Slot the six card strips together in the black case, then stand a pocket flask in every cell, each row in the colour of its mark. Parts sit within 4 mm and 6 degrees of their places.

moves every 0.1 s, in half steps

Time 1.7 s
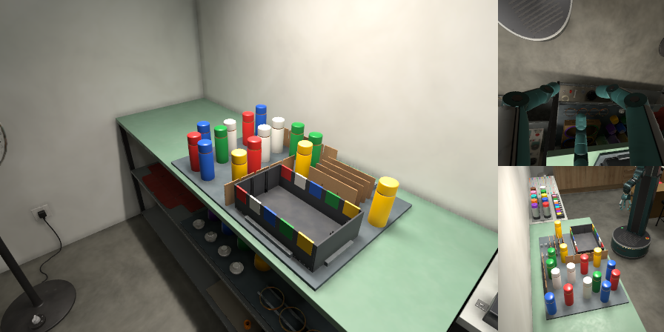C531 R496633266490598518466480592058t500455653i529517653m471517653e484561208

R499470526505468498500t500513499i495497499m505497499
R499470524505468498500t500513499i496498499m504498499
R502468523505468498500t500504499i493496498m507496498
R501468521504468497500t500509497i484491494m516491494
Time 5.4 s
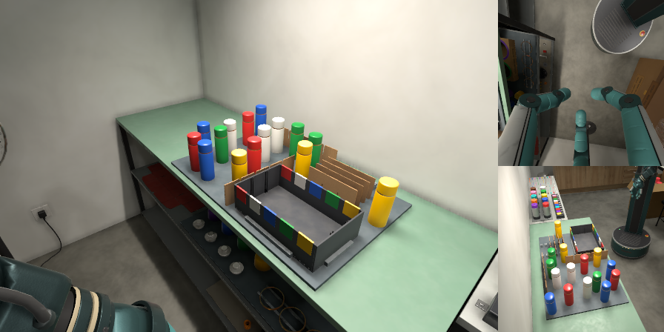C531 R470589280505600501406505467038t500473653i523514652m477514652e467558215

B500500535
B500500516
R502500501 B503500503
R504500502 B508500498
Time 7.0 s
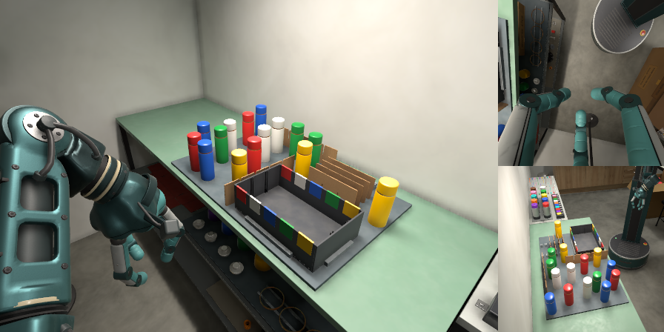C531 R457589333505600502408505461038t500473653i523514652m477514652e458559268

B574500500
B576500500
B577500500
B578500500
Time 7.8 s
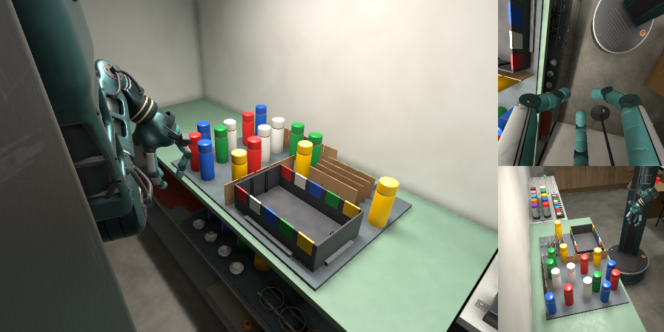C531 R450589395505600502408505461038t500473653i523514652m477514652e451559330

B572500500
B569500500
B565500500
B560500500
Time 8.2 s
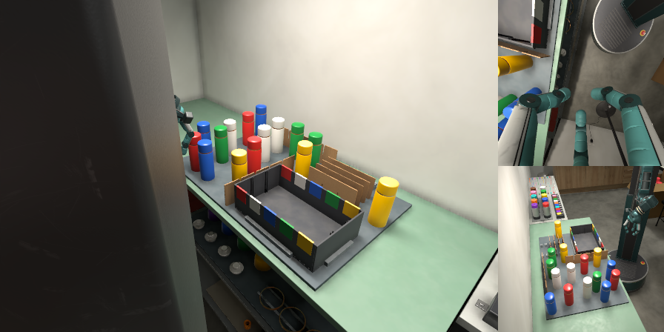C531 R447590424505600502408505461038t500473653i523514652m477514652e448558358

B556500500
B551500500
B546500500
B539500500
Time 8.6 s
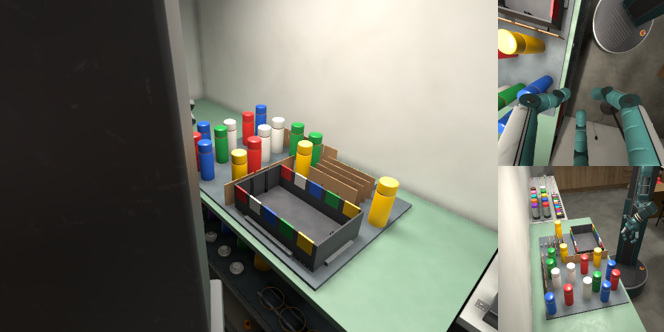C531 R445589445505600502408505461038t500473653i523514652m477514652e445558379

B533500500
B527500500
B521500500
B514500500
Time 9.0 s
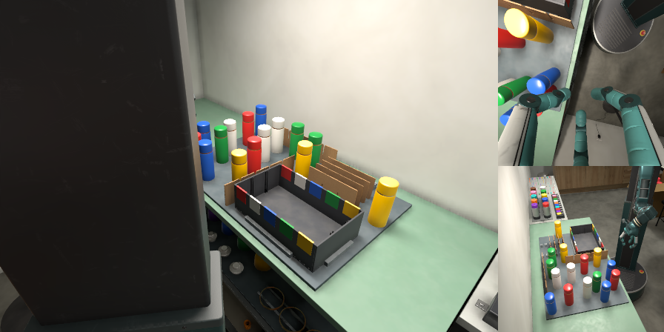C531 R443590457505600502408505461038t500473653i523514652m477514652e444558391

hold
B502500497
B499500490
B500500479
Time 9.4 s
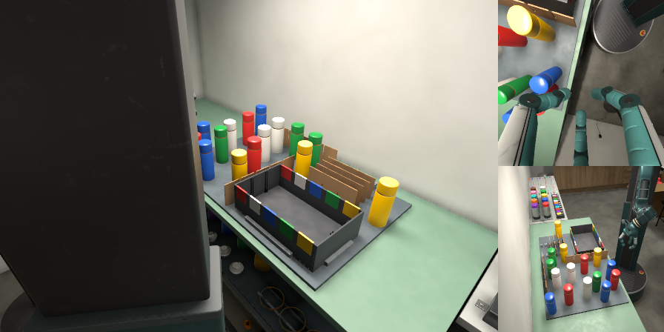C531 R444589458505600502408505462038t500473653i523514652m477514652e444558393

B500500468
B500500458
R503500504 B500500450
B500500442
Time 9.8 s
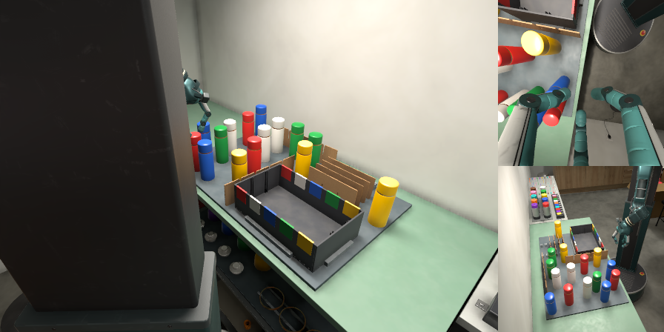C531 R457589459505600501404505472038t500473653i523514652m477514652e450559394

B500500435
R501500498 B500500428
R501500498 B500500423
B500500419
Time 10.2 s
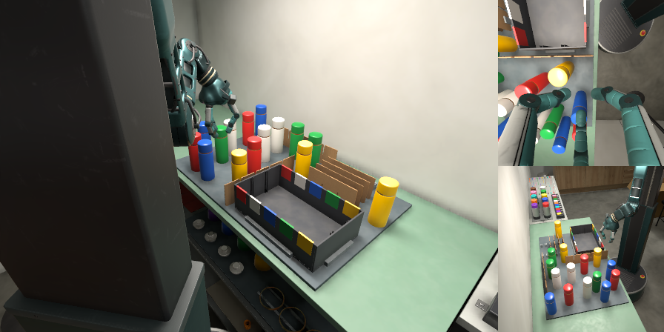C531 R480589456505600500400505492038t500473653i523514652m477514652e460559394

R502500501 B500500416
B500500414
B500500413
B500500414
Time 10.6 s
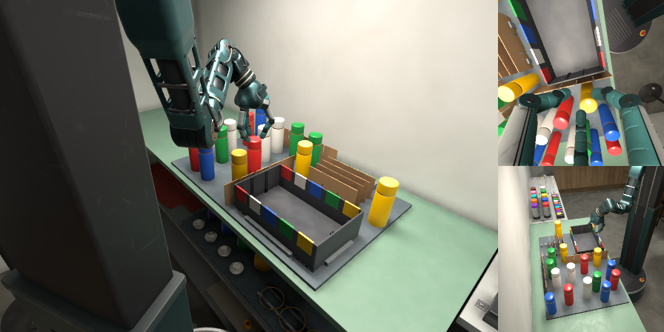C531 R506589447505600499401505516038t500473653i523514652m477514652e472559392

B500500416
B500500420
B500500423
B500500429
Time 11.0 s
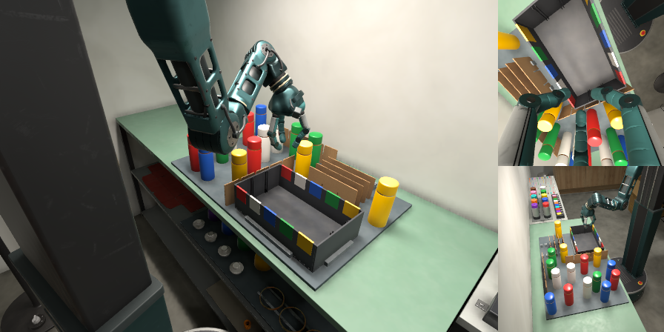C531 R529589433505600498408505538038t500473653i523514652m477514652e482559387

B500500436
B500500444
R497500501 B500500452
B500500461
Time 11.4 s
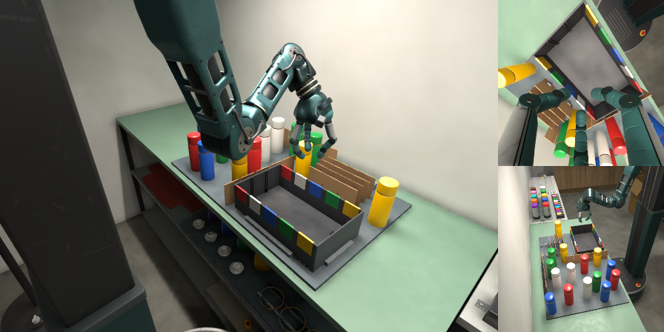C531 R542589420504600497415505553038t500473653i523514652m477514652e489559382

B500500470
B500500480
B500500491
R499500502
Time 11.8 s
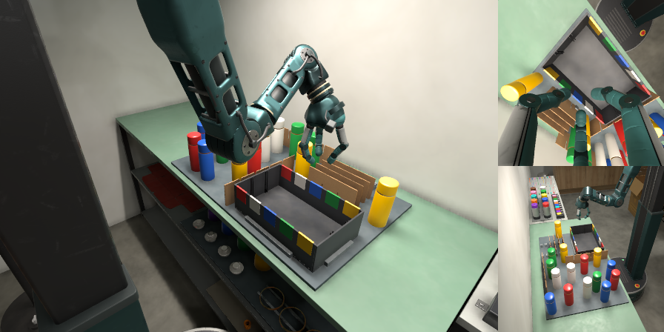C531 R547589414504600497419505558038t500473653i523514652m477514652e491559380

hold
hold
hold
hold
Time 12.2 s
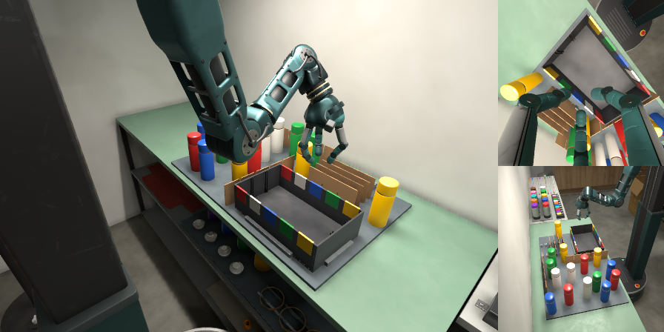C531 R547589414504600497419505558038t500473653i523514652m477514652e491558380

R497504516503502499500
R490510535507506499500
R482520565512510499500
R475526588513512500500
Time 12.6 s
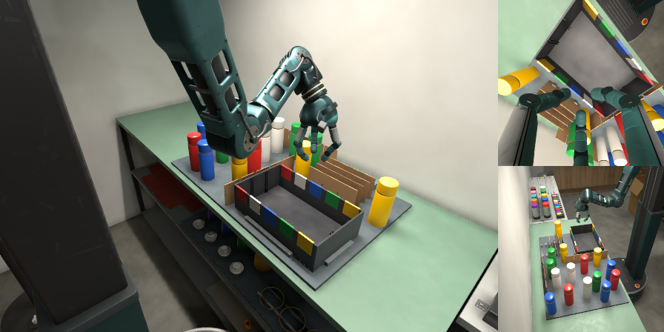C531 R544592424505600502422502562038t500473653i523514652m477514652e491558382

R471530606516514499500
R471532612519514498500
R470532614521516499500
R470532614521516499500
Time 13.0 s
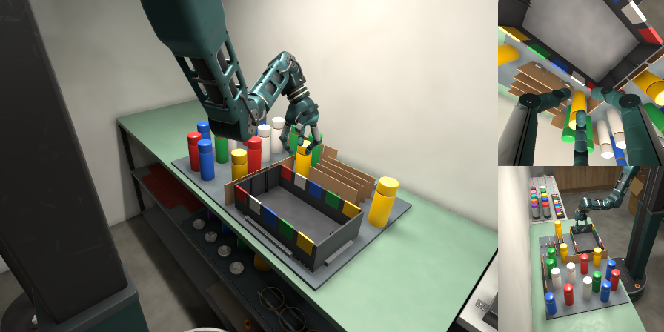C531 R538599447507599514429495570038t500473653i523514652m477514652e491554392

R470532614521516499500
R471532612519516498500
R470530608519514498500
R473528598516514499500
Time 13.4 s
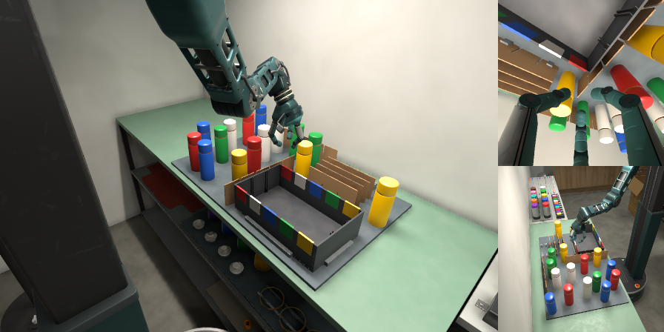C531 R532605470510596525436487576038t500473653i523514652m476514652e491546406

R480522575513510500500
R487514549509508500500
R493508523
hold
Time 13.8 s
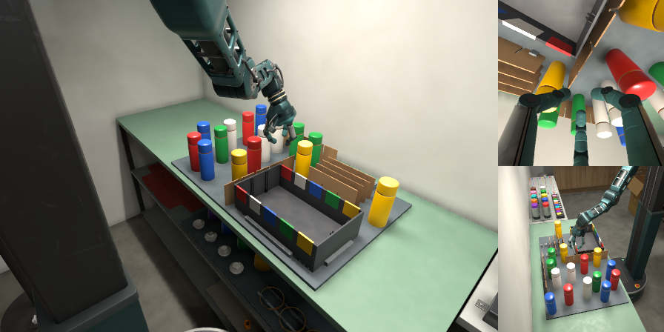C531 R530608479512595529440483578038t500473653i523514652m476514652e491538414

R501500498502500501500
hold
hold
R500502500
